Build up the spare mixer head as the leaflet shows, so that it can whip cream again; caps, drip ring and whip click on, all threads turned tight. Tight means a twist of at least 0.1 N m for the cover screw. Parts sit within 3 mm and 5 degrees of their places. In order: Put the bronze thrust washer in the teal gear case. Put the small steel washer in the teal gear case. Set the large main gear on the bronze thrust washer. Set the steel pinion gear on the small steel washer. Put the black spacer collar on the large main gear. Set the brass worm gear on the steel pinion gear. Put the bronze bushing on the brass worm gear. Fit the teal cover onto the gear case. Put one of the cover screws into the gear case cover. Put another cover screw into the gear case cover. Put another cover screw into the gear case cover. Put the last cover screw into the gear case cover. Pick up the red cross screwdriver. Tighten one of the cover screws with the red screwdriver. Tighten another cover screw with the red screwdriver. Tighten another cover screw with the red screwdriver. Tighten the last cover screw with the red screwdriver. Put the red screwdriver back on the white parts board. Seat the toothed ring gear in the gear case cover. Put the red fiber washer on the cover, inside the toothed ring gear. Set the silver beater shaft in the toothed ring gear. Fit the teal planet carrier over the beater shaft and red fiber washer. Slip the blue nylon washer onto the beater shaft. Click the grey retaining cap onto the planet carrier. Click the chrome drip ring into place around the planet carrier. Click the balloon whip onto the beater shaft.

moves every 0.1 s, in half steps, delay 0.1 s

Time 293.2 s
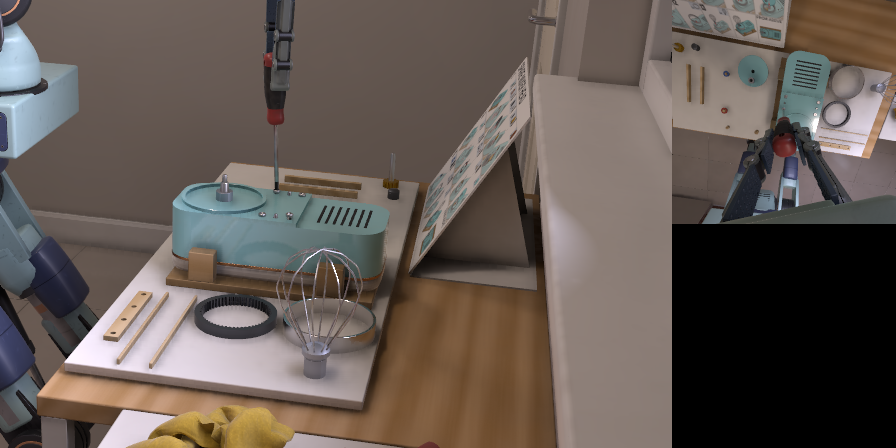C521 R483587625500600501524501403031e409482652

R500506502498538498500
R502506500500518500500
hold
hold
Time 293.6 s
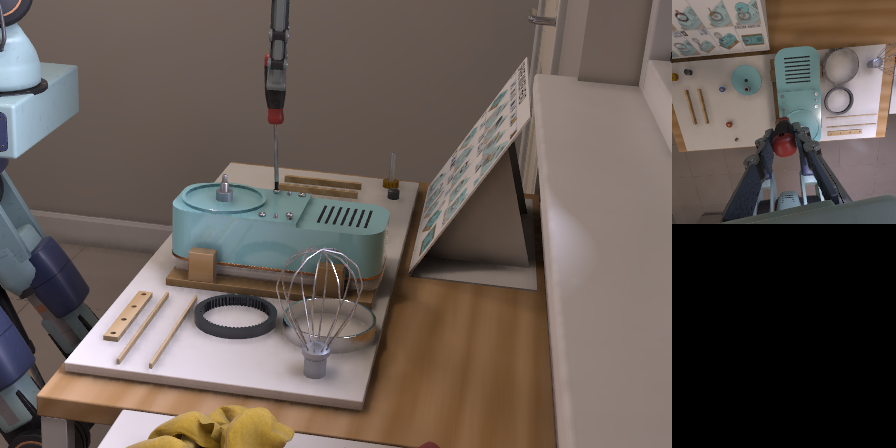C521 R484587625500600501504501400031e409482653

R500506500498502498500
hold
hold
R502496498
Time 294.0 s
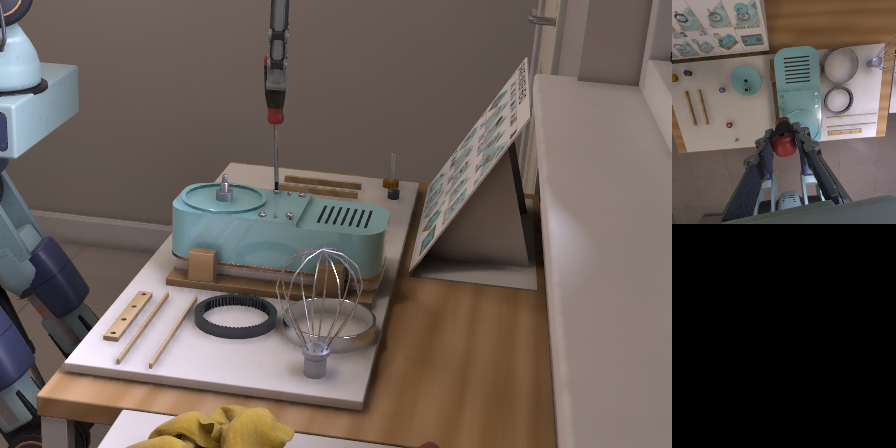C521 R483587625500600500503500400031e409482653

R500486498500492498500
R500486498500456498500
R500494502500418500500
R504500501500400500500
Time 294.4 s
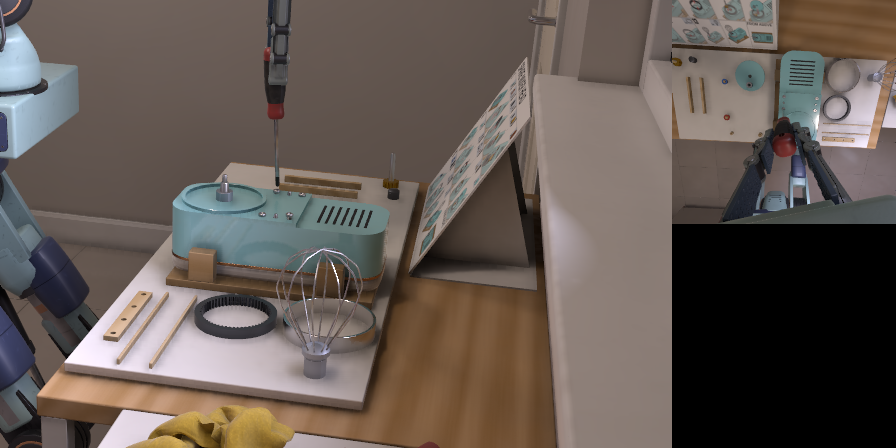C521 R483585625501600500526500403031e407482652

R502500502500398500500
R500498502502396500500
R502500502502396502500
R502500502500396500500
